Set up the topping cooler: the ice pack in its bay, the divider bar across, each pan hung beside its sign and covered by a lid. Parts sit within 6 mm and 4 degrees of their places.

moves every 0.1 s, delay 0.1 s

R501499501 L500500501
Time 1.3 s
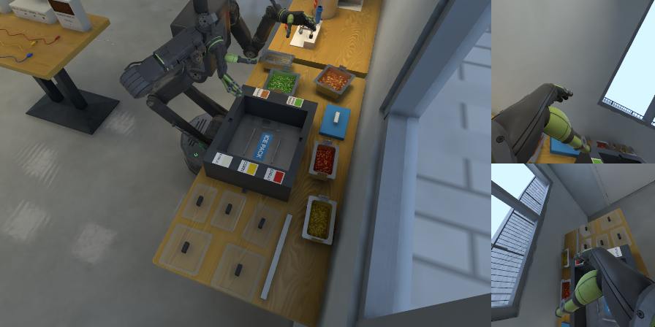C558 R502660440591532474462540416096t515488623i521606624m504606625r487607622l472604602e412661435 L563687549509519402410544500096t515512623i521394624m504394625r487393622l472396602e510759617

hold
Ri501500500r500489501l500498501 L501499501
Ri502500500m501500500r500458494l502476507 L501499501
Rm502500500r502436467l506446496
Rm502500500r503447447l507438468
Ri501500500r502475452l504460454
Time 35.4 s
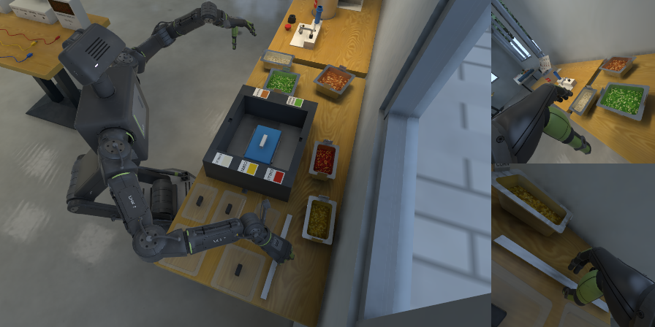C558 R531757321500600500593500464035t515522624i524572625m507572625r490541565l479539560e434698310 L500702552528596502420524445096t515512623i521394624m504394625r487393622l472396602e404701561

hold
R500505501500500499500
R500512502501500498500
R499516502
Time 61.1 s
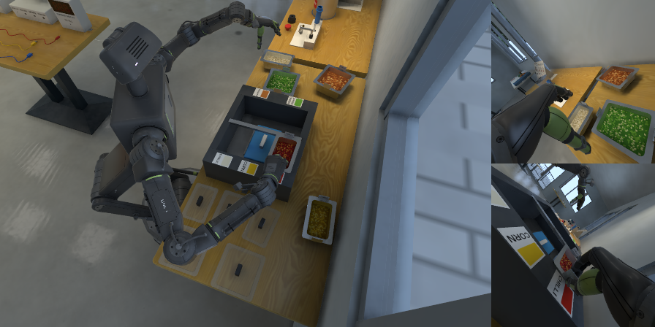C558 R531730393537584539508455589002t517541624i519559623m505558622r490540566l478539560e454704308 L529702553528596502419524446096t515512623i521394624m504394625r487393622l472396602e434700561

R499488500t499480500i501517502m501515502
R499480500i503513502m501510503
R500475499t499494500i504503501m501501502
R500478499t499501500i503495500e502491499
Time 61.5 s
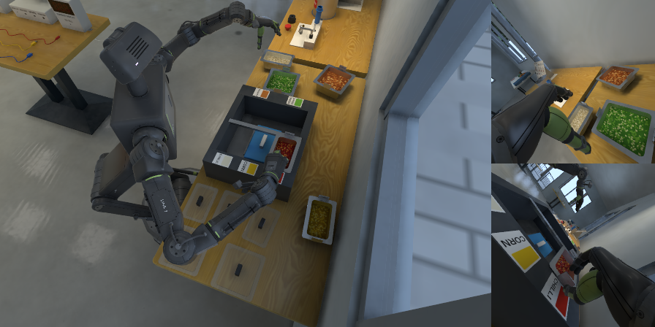C558 R531725393537584540508455589034t516524624i520574625m506572624r490540566l478539560e455703308 L529702552528596502419524446096t515512623i521394624m504394625r487393622l472396602e434700561

R499489500i502494500e501493499
R499496500e499498499
hold
Rm500501500
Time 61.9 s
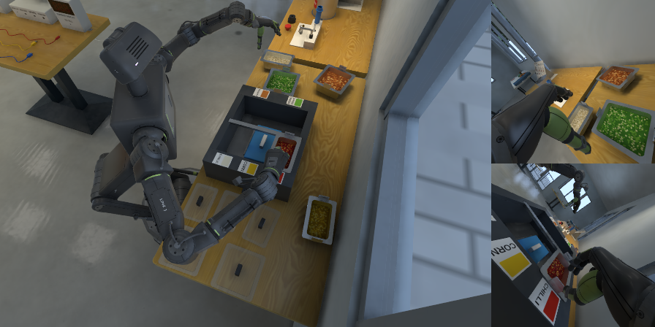C558 R531720393537584540508455589030t515524624i524569625m506569625r490540566l478539560e455701308 L529702553528596502419524446096t515512623i521394624m504394625r487393622l472396602e434700561

hold
Li501500500r500508501l500501501
Li502500500m501500500r500538496l502520507
Lm502500500r502563471l505552499
Li502500500r502555450l507563472
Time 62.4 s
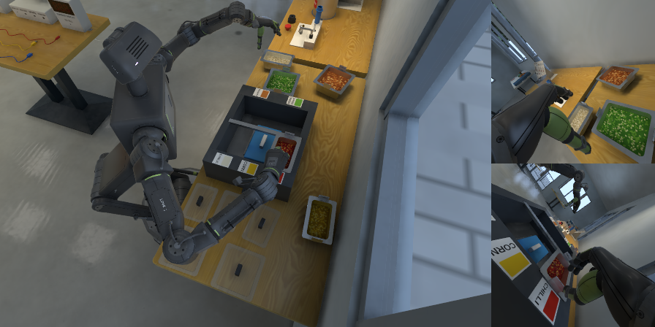C558 R531720393537584540508455589030t515524624i524569625m506570625r490540566l478539560e455701308 L529702552528596502419524446096t515512623i522395624m504394625r487405623l472400604e434700561

Lr502530454l505543453
Lr501507474l502516460
Lr501501493l500501483
Lr501500498l501500497
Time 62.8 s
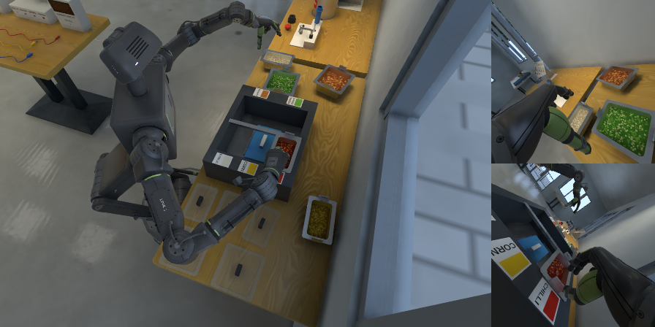C558 R531720393537584540508455589030t515524624i524569625m506570625r490540566l478539560e455701308 L529702552528596502419524446096t515512623i524395624m506394625r489461572l478461566e434700561

R500498498501503501500 L499502504501502500500t500489501i500515501m500512500r500499495l501500496
R503496494501507502500 L498507510503506500500t500488501
R506494490502512503500 L497513518505510500500t500487501i500513500m500512500
R508492488503515504500 L496517523506514501500t500488500i500510500m500512500
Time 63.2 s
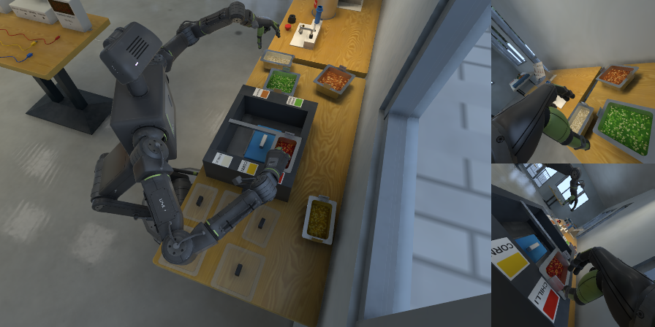C558 R532719392537584539513454588030t515524624i524569625m506570625r490540566l478539560e454700307 L529704554528596503417525450084t515504624i524407626m506403625r490460567l479461560e432701562

R509492487503517505500 L496520526507515501500t500487500i500512500m500512500
R510492486502517505500 L497521527508516500500t500488500i500512500m500512500
R510492486502517505500 L497521526508516500500t500488500i500511500m500512500
R509492486503518505500 L497521526507516501500t500489500i500511500m500512500
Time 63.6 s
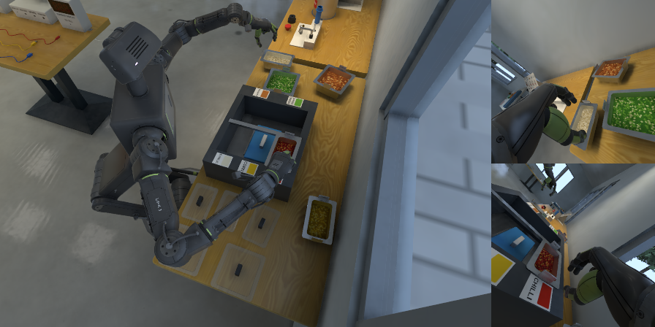C558 R536716386540586533536452580030t515524624i524569625m506570625r490540566l478539560e451697305 L528712565527596507408528472056t515490624i524420626m506416625r490460566l479461559e422700565

R510493486503518505500 L497521526507515501500t500490500i500505500m500511500
R510492485503518505500 L496521527508516501500t500493500i500505500m500505500
R510492486503518506500 L496521527508516501500t500497500i500502500m501503500
R510492485503518506500 L497521527508516501500
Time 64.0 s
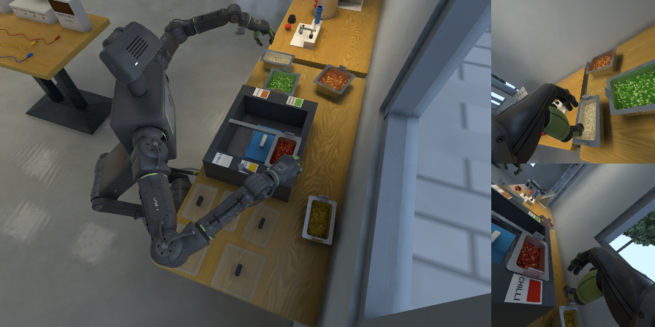C558 R541714380541587527559453566030t515524624i524569625m506570625r490540566l478539560e449694305 L527722577528595511404528497034t515478624i524429626m506429625r490460566l479461559e418701565

R511492485503518505500 L497521526508516501500t501492498i499505499m500506498r500500498l500499499
R511491485503518505500 L497521526508516501500t500499500i500500499m500501500r500499500l500499500
R510491486503518505500 L497522522507514500500i500499500r500500501
R510492486503518505500 L498525516506510500500r500500501l500500501
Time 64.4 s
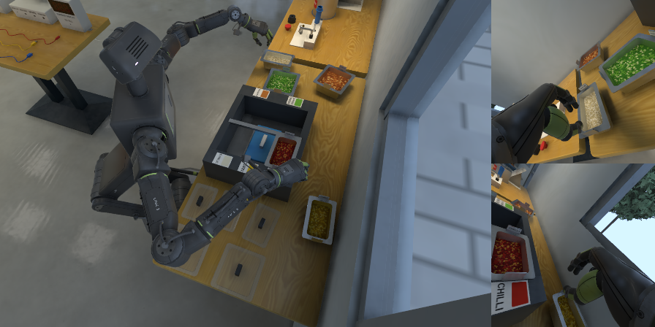C558 R545711374539590520577456546030t515524624i524569625m506570625r490540566l478539560e451694305 L526731589530594514406526522025t516473624i523433625m506433624r490460565l479461559e421704564

R510491485503518505500 L498521509504506500500
R510491485503518505500 L499512503
R510492485503518505500 L499503500
R510492486503517505500
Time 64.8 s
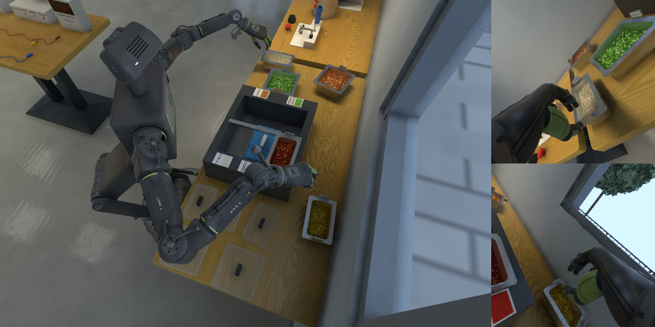C558 R550707367536592515590461521030t515524624i524569625m506570625r490540566l478539560e455695307 L526740594531594516409525533030t515476624i524430625m506431625r490460566l478461560e424708563

R510492486502517505500
R510492485502518505500
R509492486502517505500
R509492487502516504500e517497510
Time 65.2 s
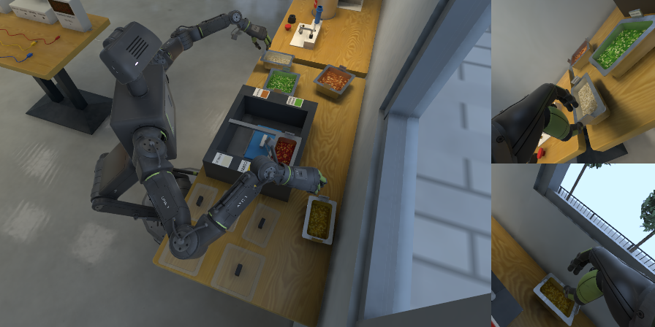C558 R554704361532594510595468496030t515524624i524569625m506570625r490540566l478539560e462696311 L526740594531594516409525533030t515476624i524430625m506431625r490460566l478461560e424708563

R508493489502514504500e515496509
R505494491502510503500
R503496494501506502500
hold
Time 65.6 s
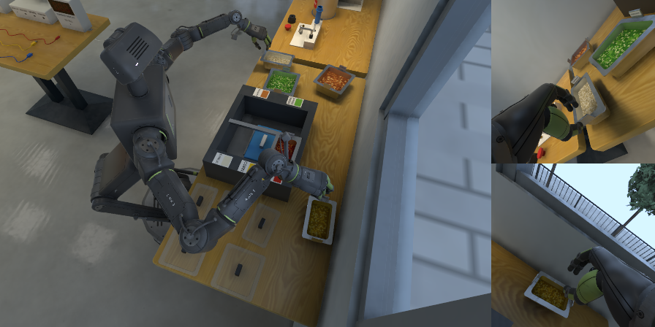C558 R558702356528596507594475475030t515524624i524569625m506570625r490540566l478539560e468695314 L526740594531594516409525533030t515476624i524430625m506431625r490460566l478461560e424708563

R499499499500501500500
hold
hold
R499500499
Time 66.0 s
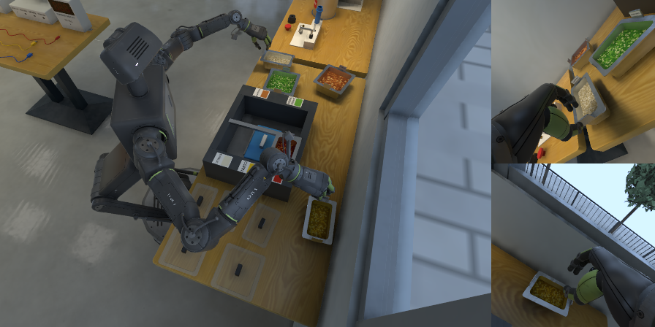C558 R558702356527596507593476473030t515524624i524569625m506570625r490540566l478539560e469695315 L526740594531594516409525533030t515476624i524430625m506431625r490460566l478461560e424708563

hold
L499498499
hold
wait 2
L498506499500501500500
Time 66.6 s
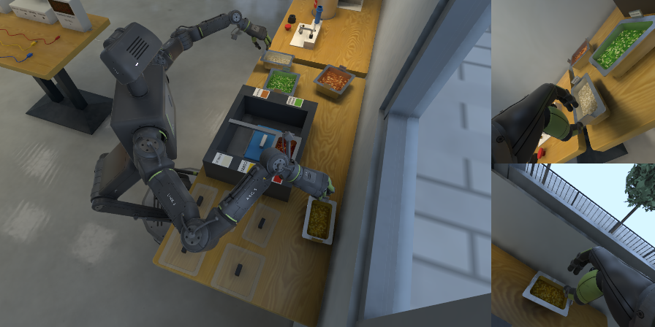C558 R558702356527596507593476473030t515524624i524569625m506570625r490540566l478539560e469695315 L526740594531594516409525533030t515476624i524430625m506431625r490460566l478461560e423708563

L498513499
L498516500
L498514500e499502499
L498510499
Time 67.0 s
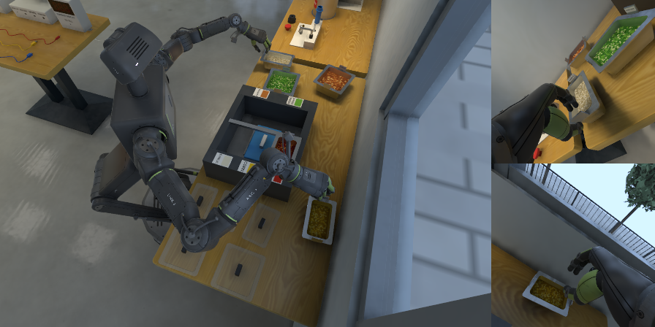C558 R558702356527596507593476473030t515524624i524569625m506570625r490540566l478539560e469695315 L525746594531594516409525534030t515476624i524430625m506431625r490460566l478461560e423710562

hold
L499500499
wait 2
Lt501483499i498507500m497508501
Lt502478497i498516495m498515493
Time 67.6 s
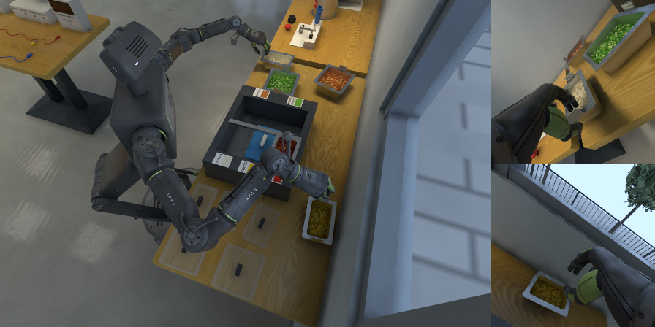C558 R558702355527596507593476473030t515524624i524569625m506570625r490540566l478539560e469695314 L525748594531594516409525534030t515476624i524430625m506431625r490460566l478461560e423710562

Li498516495m499515493
Lt502489498i499515494m500515492
Lt502490497i498514492m501514491
Lt502484495i498514492
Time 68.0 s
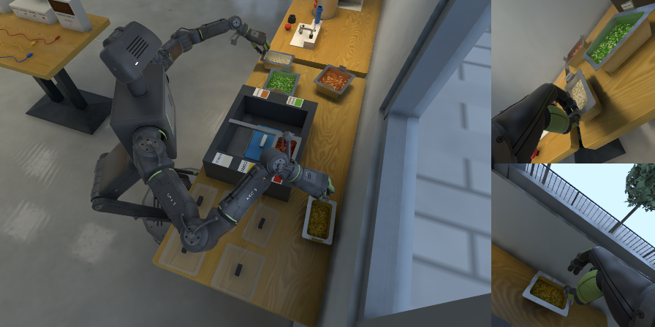C558 R558702356527596507593476473030t515524624i524569625m506570625r490540566l478539560e469695315 L525748593531594516409525534000t517459623i522445622m504444621r490460566l478461560e423710562

Lt502477492i499513493m500513491
Lt503471488m497513492
hold
Lm500513491
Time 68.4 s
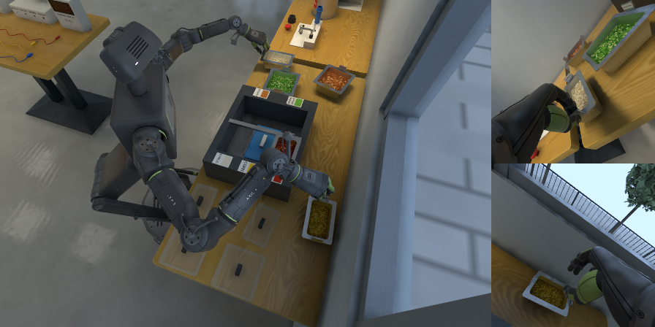C558 R558702355527596507593476473030t515524624i524569625m506570625r490540566l478539560e469695315 L525748593531594516409524534000t516460625i522447621m505446620r490460566l478461560e423710562

hold
hold
L498489500499502495500
L498478500497503490500
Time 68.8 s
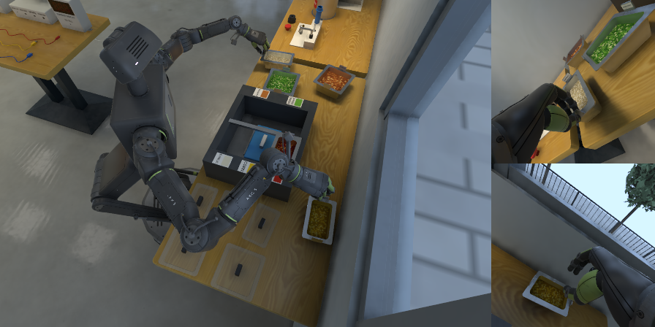C558 R558702355527596507593476473030t515524624i524569625m506570625r490540566l478539560e469695315 L525748593531594516409524534000t516460625i522447621m503446620r490460566l478461560e423710562

L497464501497503489500
L497453500497503491500
L498445499498502494500
L499444496
